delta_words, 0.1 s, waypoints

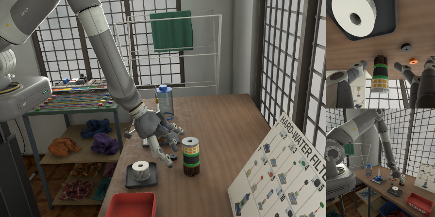R -14 523 853, 51 85 -12, 22 0 98, 74, tips 0 -50 176, 30 122 159, 0 48 178, -30 119 162. Base. Camera 1437, -3 38 92, 100 8 0

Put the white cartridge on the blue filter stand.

R left 29 up 5 away 3 cw 3 open 1t500500500i500502498m500500500r500504497 B500500500
